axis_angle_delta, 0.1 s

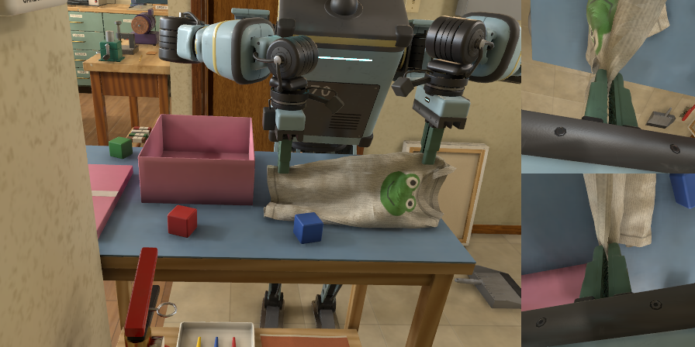R 579 -149 89, 0 0 -100, 100 9 0, 3. L 604 113 137, 0 0 -100, -100 -9 0, 4. Base. Camera 1342 -193 434, -90 0 -43, -3 100 5

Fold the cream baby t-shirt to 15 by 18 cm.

right position: 0.0 0.0 0.0; rotation: 0.18 -0.98 -0.01 0.2
left position: -0.2 0.0 0.0; rotation: -0.10 0.92 0.37 0.1; gripper: 0.0
base: 0.0 0.0 0.0
